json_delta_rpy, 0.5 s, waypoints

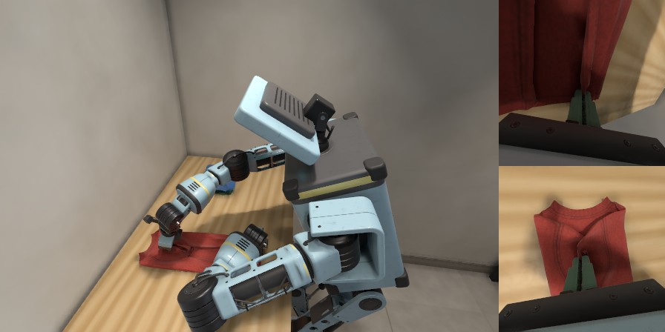R 609 48 835, 25 -18 -95, 6 -98 20, 4. L 267 -14 811, 0 -54 -84, 1 -84 54, 3. Base. Camera 205 697 1650, 11 -84 -54, -99 -14 1

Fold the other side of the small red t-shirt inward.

{"right": {"position": {"x": -0.4, "y": 2.7, "z": -11.2}, "rotation": {"roll": -0.7, "pitch": -1.0, "yaw": 0.3}, "grip": 0.00}, "left": {"position": {"x": -1.0, "y": 2.3, "z": -5.2}, "rotation": {"roll": -2.0, "pitch": 0.0, "yaw": 0.0}, "grip": 0.00}, "base": {"forward": -0.2, "left": 0.0, "turn_left": 0.0}}
